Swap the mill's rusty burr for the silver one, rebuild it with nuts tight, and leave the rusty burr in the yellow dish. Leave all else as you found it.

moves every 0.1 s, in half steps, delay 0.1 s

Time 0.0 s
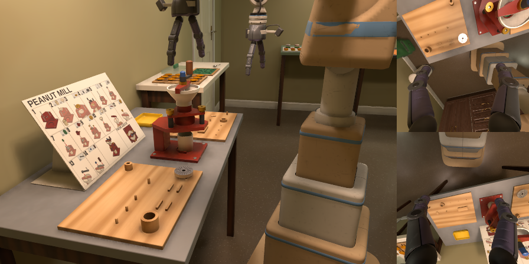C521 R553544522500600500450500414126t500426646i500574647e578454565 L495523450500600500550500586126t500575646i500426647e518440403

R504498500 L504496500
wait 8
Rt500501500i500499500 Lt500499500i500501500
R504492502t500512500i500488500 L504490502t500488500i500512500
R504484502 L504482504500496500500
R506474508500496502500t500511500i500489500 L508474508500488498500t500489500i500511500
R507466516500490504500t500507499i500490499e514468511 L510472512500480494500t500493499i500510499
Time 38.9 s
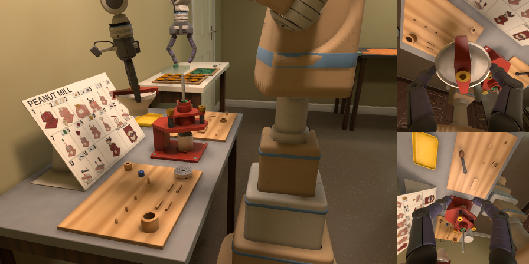C521 R486540560501600495600499497040t500468646i500525646e535457586 L456551452512599503477500597102t500560647i500441647e488463414

R503482446502526501500 L466584445499538502500e473572492
R503488435502532500500t500502500e482492459 L466584445500538502500e477574497
R502498432502534500500e478496454 L466586445500538502500e480578503
R500512432502536500500e475508455 L466586446500536502500e486578510
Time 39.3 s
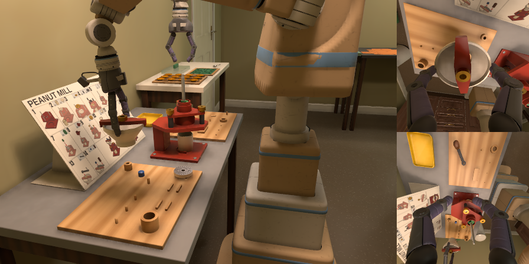C521 R486539547500600497597499475039t500472646i500527647e531455578 L448571440511599499505500600102t500560647i500441647e483479412

R500522432500536500500 L470582452500532502500e492576516
R502534432500534500500 L479580464500526502500e493574522
R502544432502534500500 L489574480499516502500e497566530
R502554434502536500500 L496558493499508502500e501552529
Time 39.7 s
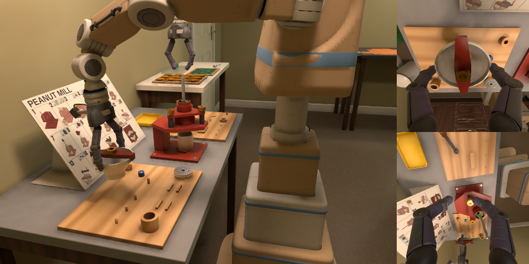C521 R485546532500600499587499451039t500472646i500527647e525460568 L442589431511599497524500597102t500560647i500441647e482494416

R501558436500534500500 L502538500e503538520
R503558435500534500500 L504524501e502530516
R502554442502530501500 L505516503e502522516
R502538458500522502500 L505512503e502516516
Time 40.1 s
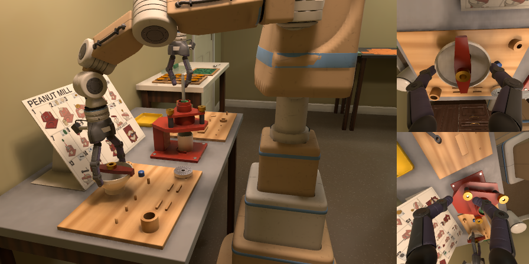C521 R485559518500600500572500431039t500472646i500527647e519470557 L442596431511599497525500597102t500560647i500441647e482499418

R502522475500514500500 L504508501e501514514
R504508491 Le502510510
hold
L504498501
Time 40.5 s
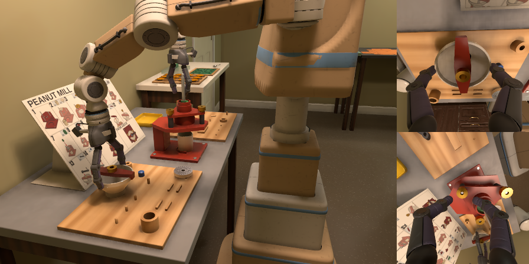C521 R485562515500600500568500427039t500472646i500527647e518473553 L442598431510599497525500597102t500560647i500441647e482500419

hold
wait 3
R503498503
R501498506
hold
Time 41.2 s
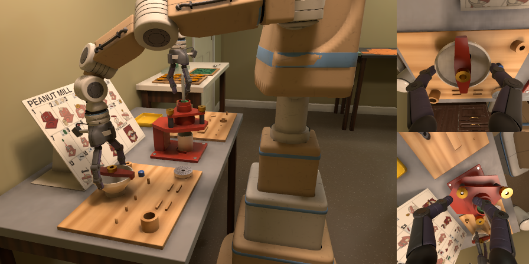C521 R485562515500600500568500427039t500472646i500527647e518473554 L442598431511599497525500597102t500560647i500441647e482501419

R503498503
hold
hold
R504506501 Lt500477501i500537499
R504516501 Lt500498501i500504501
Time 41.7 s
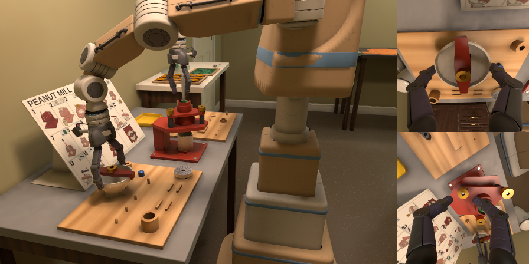C521 R485562515500600500568500427039t500472646i500527647e518473554 L442598431510599497525500597102t500560647i500441647e482501419

R504526501 Lt500502500i500498500
R503534503500502502500 Lt500503500i500496500
R503530503 Lt500509499i500491500
R502520501 Lt500513499i500487500
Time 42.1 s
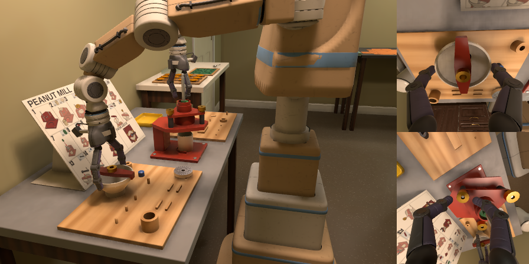C521 R485569516500600501567500426039t500472646i500527647e517478554 L442598431510599497525500597109t500563647i500437647e482501419

L506488501t500509499i500492500
L504476501t500503500i500498500
L502462501
L502454501
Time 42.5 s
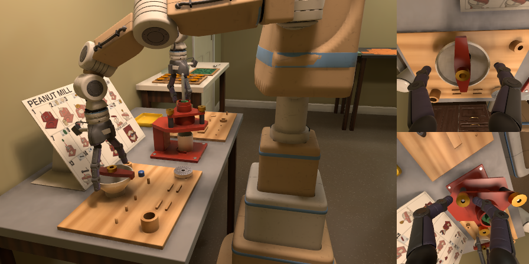C521 R485571515500600500567500426039t500472646i500527647e517479554 L442595431510599497525500597126t500573646i500428647e482498418

L502458500t500499500
R504498501 L502470501
L504484501
hold
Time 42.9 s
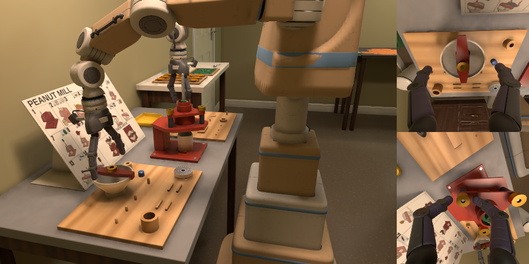C521 R485571515500600500567500426039t500472646i500527647e517479554 L441588431510599497525500597126t500572646i500429647e482493417

hold
hold
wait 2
L507496504
L509496504
